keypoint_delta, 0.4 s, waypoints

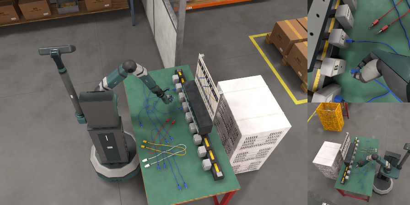R 122 1816 1423, 57 52 64, 10 73 -68, 0, tips 16 37 124, 16 59 125, 6 45 63. Base. Camera 1874, -2 80 60, 100 2 0

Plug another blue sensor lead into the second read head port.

R521520500502503496501497502t503525489i505474488m500499500 B500500500
